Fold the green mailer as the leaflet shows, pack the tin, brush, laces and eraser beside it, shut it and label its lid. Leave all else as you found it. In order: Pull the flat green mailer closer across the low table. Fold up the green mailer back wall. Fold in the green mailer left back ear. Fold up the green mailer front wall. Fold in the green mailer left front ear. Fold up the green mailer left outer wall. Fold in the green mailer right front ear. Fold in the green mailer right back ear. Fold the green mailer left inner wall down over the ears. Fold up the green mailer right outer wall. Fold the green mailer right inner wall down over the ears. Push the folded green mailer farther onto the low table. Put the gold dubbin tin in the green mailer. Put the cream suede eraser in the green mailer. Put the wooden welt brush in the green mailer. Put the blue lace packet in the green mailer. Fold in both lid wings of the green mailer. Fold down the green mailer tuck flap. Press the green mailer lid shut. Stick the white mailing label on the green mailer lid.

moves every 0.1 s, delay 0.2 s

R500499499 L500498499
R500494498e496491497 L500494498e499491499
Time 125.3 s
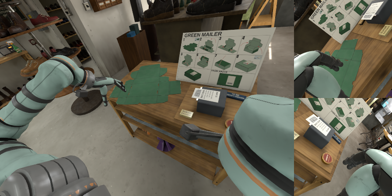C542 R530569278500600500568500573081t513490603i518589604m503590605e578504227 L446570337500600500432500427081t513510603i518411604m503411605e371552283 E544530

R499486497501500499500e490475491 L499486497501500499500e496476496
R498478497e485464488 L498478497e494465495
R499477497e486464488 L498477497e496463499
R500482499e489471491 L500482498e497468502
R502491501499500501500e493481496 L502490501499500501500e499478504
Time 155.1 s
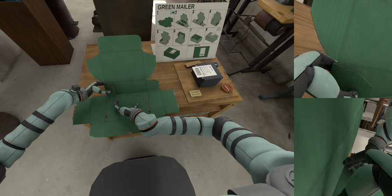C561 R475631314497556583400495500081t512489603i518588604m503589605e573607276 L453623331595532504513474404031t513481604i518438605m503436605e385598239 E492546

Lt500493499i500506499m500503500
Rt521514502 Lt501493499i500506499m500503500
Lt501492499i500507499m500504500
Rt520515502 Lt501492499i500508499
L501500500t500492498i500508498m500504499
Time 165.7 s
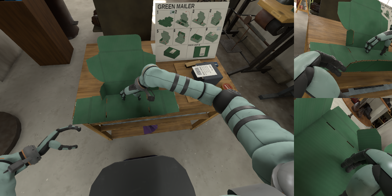C561 R480630321501600501400501504068t513499604i518580606m504580605e571587295 L430623268589545508514490401059t513496605i518424606m503425605e418609174 E492546

L521496520e505511517
L511491531e492513529
L510490535500500499500e491513533
L514491533t500499500i500502500m500501500e498513532
L522493527502500498500t500495500i500502500m500502500e505510524
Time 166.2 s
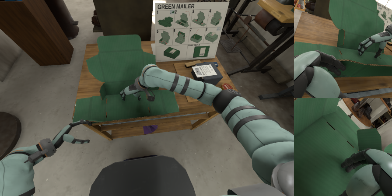C561 R480630321501600501400501504068t513499604i518580606m504579605e571587295 L440621280590543507513489401062t513498605i518424606m503423605e420615184 E492546

L529495520503500498500t500487500i500507500m500505500e505506515
L526498512503500499500t501477498i500513499m500509499e506504507
L520500506503500500500t501476496i500515498m500511498e504502502
L514500503t500506500i500498500m500502500e501500499
L509500501502499500500t500511501i500495501m500500501e500500499
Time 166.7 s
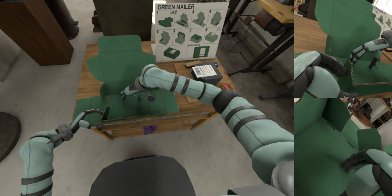C561 R480630321501600501400501504068t513499604i518580606m503580605e571587295 L452619289591541509513493401030t513478604i517437605m503432604e422618191 E492546

Rm501503502 L507501501t500513501i501494501m500499501e502501499
L506502501502500500500t500501500i500499500m500502500
Rm501502503 L505501501t500495500i500503500m500501500
L505501500501500500500t500490499i500506499m500501500e499499499
L505501500502500501500
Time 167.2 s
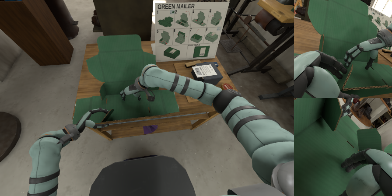C561 R480630321501600501400501504068t513499604i518580606m504580605e571587295 L456620290591540511514497401041t513487604i518433605m503433605e424618191 E492546

L504502500t500494499i500504500m500502500
L504501500501500500500t500494499i500504500m500503500e500500499
L504501500502500500500t501494499i500505499m500504499e496499499
Lt501493499i500505499m500504499e497499499
Rm501503502 L499499500t501493499i500505499m500503500
